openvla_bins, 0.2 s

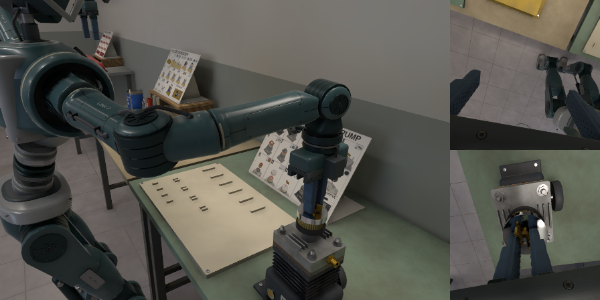R 171 106 621, 0 92 40, 81 -24 54, 13. L -516 -440 1236, 0 92 40, 60 32 -73, 110. Base. Camera 605, 0 -92 -40

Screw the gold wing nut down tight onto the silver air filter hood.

128 128 128 127 127 128 123 128 128 128 128 128 128 255 128 128 128
